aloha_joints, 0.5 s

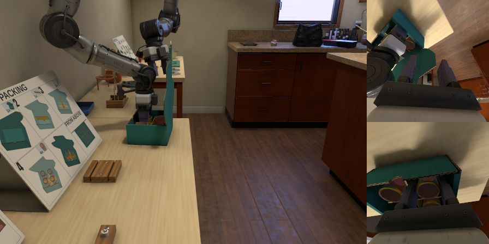R joints -16 22 -60 91 -4 -65 39, 82 -96 861, 0 0 -100, -42 91 0, 50. L joints -21 21 -69 119 -26 -83 49, 77 25 1020, 28 -6 -96, 36 93 5, 49. Torso joints 691. Base. Camera 753 -1000 1256, -45 82 -35, 87 49 1
[-0.361, 0.374, -1.209, 2.070, -0.455, -1.446, 0.862, 0.52, -0.277, 0.382, -1.041, 1.596, -0.065, -1.130, 0.682, 0.53, 0.691, 0.000, 0.000, 0.000]

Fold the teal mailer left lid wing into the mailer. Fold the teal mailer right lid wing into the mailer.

[-0.362, 0.374, -1.209, 2.070, -0.456, -1.446, 0.862, 0.52, -0.308, 0.416, -1.037, 1.725, -0.073, -1.216, 0.683, 0.53, 0.691, 0.000, 0.000, 0.000]
